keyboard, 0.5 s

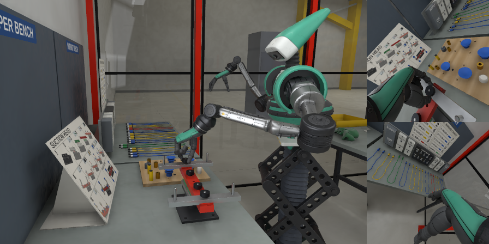R 240 159 1815, 0 100 0, -98 0 18, 96, tips 15 -12 123, 21 106 124, 4 106 125, -13 107 122, -28 104 102. L 11 350 994, -1 100 0, 95 1 -30, 7, tips 5 -32 124, 25 -64 126, 7 -45 74, -10 -41 66, -21 -40 60. Base. Camera 463, 0 20 98, 100 -1 0

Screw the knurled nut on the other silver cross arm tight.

L> x1 thumb -10 13 2 index 10 -11 3
